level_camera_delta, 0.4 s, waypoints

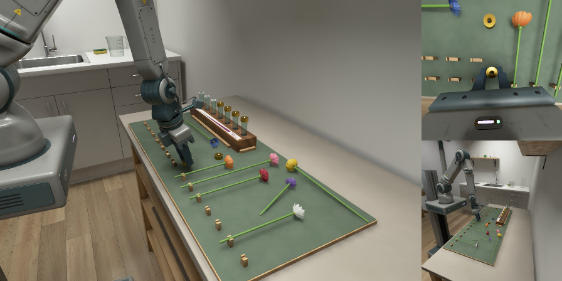R -81 409 715, 23 96 15, 54 0 -84, 25. Base. Camera 1273, -1 44 90, 100 2 0

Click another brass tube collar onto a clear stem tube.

R533416623505503503476 B500500500
